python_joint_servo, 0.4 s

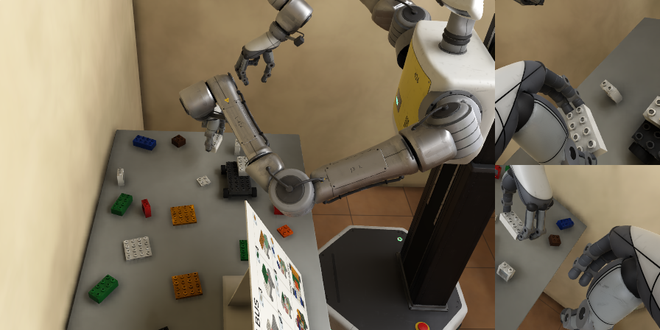R joints 86 77 -74 125 -111 67 -114, 529 -195 198, -1 1 -100, 99 15 -1, 38, tips 14 24 134, 26 78 136, 7 78 136, -11 44 71. L joints 60 22 -40 87 84 -86 -40, 641 -28 91, 0 1 -100, 22 97 1, 57, tips 12 -13 134, 26 -86 135, 7 -86 135, -11 -47 60. Torso joints 615. Base. Camera 577 1193 1076, -2 -75 -66, -100 -2 6
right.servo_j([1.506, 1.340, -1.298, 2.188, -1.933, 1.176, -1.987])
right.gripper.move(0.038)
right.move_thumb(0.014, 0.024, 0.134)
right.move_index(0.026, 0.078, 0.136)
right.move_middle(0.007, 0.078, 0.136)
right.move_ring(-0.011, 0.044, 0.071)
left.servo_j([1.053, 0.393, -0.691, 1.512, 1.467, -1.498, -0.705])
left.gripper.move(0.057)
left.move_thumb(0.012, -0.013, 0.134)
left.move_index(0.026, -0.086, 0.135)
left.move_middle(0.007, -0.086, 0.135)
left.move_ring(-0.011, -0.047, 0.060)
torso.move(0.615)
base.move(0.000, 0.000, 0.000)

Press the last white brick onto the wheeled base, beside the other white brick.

right.servo_j([1.505, 1.340, -1.299, 2.187, -1.935, 1.175, -1.987])
right.move_thumb(0.014, 0.023, 0.135)
right.move_index(0.026, 0.078, 0.135)
right.move_ring(-0.011, 0.044, 0.070)
left.servo_j([0.889, 0.531, -0.669, 1.856, 1.322, -1.434, -0.331])
left.gripper.move(0.043)
left.move_thumb(0.014, -0.051, 0.125)
left.move_index(0.024, -0.065, 0.131)
left.move_middle(0.006, -0.067, 0.130)
